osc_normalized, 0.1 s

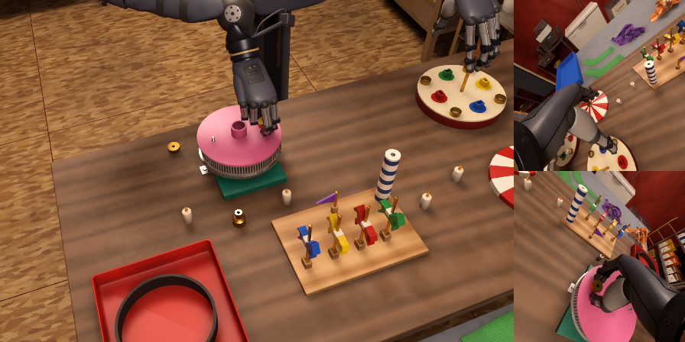R 513 -253 98, 0 0 -100, 100 -1 0, 29, tips 16 25 124, 23 69 125, 6 69 125, -10 41 66, -21 39 59. L 613 97 248, 0 0 -100, -100 0 0, 96, tips 15 12 123, 21 -106 124, 4 -106 125, -13 -107 122, -28 -104 102. Base. Camera 1233 -534 833, -61 22 -76, 36 93 -2

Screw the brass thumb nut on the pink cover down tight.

[0.000, 0.000, 0.000, 0.000, 0.000, 0.000, 0.49, -0.003, 0.020, 0.000, 0.000, -0.022, 0.001, -0.003, -0.024, -0.002, 0.000, 0.000, 0.000, 0.000, 0.000, 0.000, 0.000, 0.000, 0.000, 0.000, 0.000, 0.000, -1.00, 0.000, 0.000, 0.000, 0.000, 0.000, 0.000, 0.000, 0.000, 0.000, 0.000, 0.000, 0.000, 0.000, 0.000, 0.000, 0.000, 0.000, 0.000]
